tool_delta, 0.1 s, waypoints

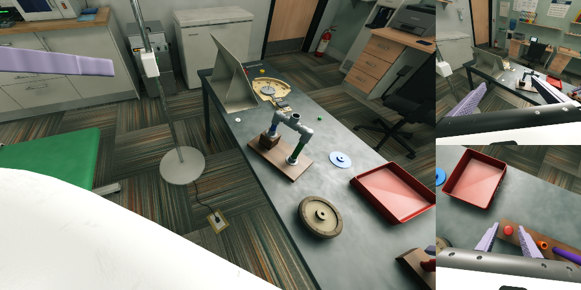R 551 479 33, 32 92 22, 57 0 -82, 54. L -226 136 295, 67 39 63, 74 -28 -61, 128. Base. Camera 568, 0 77 64, 100 0 0

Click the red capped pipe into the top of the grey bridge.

R490500524500500500500 L500500499
